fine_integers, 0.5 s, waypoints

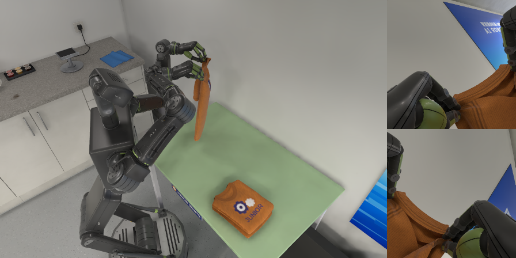R 443 167 1321, 78 -8 -61, 61 -8 79, 0, tips 15 37 124, 21 49 125, 4 48 124, -13 47 122, -27 49 109. L 493 304 1321, 64 -46 -61, -52 33 -79, 0, tips 16 -40 124, 21 -52 126, 3 -51 124, -13 -47 122, -28 -49 109. Base. Camera 167 -868 1986, 16 72 -68, 97 -25 -4
44271,16652,132144,17604,15655,7736,0,1544,3712,12420,2129,4945,12539,429,4780,12391,-1279,4714,12190,-2716,4910,10922,49261,30374,132146,-11872,22176,-11033,0,1569,-3990,12396,2094,-5178,12608,342,-5078,12400,-1293,-4707,12180,-2804,-4929,10909,0,0,0

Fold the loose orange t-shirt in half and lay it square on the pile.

44167,16605,132187,17598,15647,7744,5,2084,7881,10052,1802,2410,11153,502,3826,11836,-1281,4799,12194,-2706,4908,10922,49171,30336,132196,-11868,22166,-11033,0,2097,-7970,9996,1888,-2611,11335,473,-4145,11871,-1293,-4701,12180,-2794,-4926,10909,-2897,-787,-3074
